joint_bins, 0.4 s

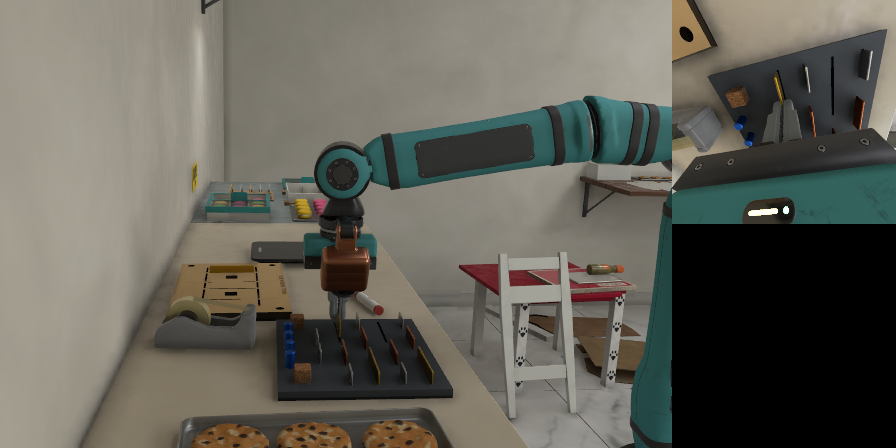R joints 27 -6 107 0 78 -96, 541 -241 49, 0 0 -100, -94 35 -1, 2. Base. Camera 999 682 404, -43 -88 -20, -90 43 3

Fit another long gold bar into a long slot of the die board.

142 139 108 128 137 164 0 128 128 128
